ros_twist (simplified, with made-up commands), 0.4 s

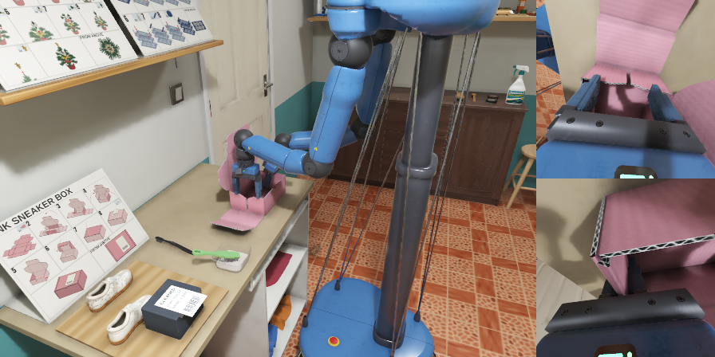R 483 -99 31, 37 -1 -93, 1 100 0, 13. L 468 108 92, -1 0 -100, 100 1 -1, 83. Base. Camera -153 1226 807, 38 -80 -46, -91 -41 -3

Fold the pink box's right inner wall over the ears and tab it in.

right_twist: {linear: {x: 0.000, y: 0.000, z: -0.021}, angular: {x: 0.00, y: 0.00, z: -0.01}}
right_gripper: {position: 0.010}
left_twist: {linear: {x: 0.000, y: 0.000, z: 0.000}, angular: {x: 0.00, y: 0.00, z: 0.00}}
left_gripper: {position: 0.083}
cmd_vel: {linear: {x: 0.000, y: 0.000}, angular: {z: 0.000}}
